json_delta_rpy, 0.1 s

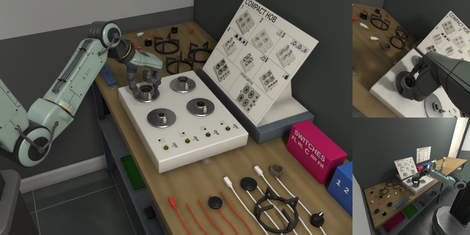R 475 -366 892, 0 -1 -100, 41 -91 0, 31, tips 20 21 148, 19 90 150, 8 53 76, -13 52 68. Base. Camera -471 -314 1559, 76 -12 -64, -15 -99 1

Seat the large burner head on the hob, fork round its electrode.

{"arm": {"grip": 0.34, "thumb": {"thumb_x": 0.0, "thumb_y": -3.8, "thumb_z": 0.0}, "index": {"index_x": 0.0, "index_y": 4.3, "index_z": 0.0}, "middle": {"middle_x": 0.0, "middle_y": -0.5, "middle_z": 3.6}, "ring": {"ring_x": 0.0, "ring_y": -1.1, "ring_z": 3.0}}}
